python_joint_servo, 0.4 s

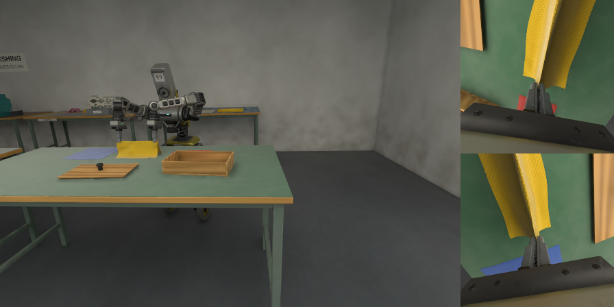R joints 111 3 -111 52 -67 78 -60, 588 -16 895, 20 6 -98, 94 27 20, 3. L joints 121 36 -117 89 -76 78 -27, 526 203 894, 20 6 -98, -94 -26 -21, 2. Torso joints 243. Base. Camera 1744 1167 1230, -90 -35 -28, -35 94 -3
right.servo_j([1.940, 0.052, -1.935, 0.912, -1.173, 1.362, -1.051])
right.gripper.move(0.003)
left.servo_j([2.115, 0.627, -2.038, 1.545, -1.318, 1.370, -0.479])
left.gripper.move(0.002)
torso.move(0.243)
base.move(0.000, 0.000, 0.000)

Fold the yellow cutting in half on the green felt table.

right.servo_j([1.980, 0.026, -1.967, 0.862, -1.219, 1.194, -1.058])
right.gripper.move(0.005)
left.servo_j([2.168, 0.606, -2.064, 1.510, -1.459, 1.283, -0.465])
left.gripper.move(0.000)
torso.move(0.242)
